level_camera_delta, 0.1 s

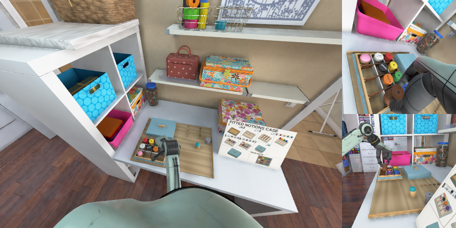R -67 748 374, 1 100 0, -43 0 90, 21, tips 19 28 148, 20 81 150, 8 54 76, -13 51 67. Base. Head 33 46. Camera 878, 0 72 70, 100 0 0

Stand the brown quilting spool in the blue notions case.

R450501502500500501485t501511498i501490498m500500500r500499501 B500500500
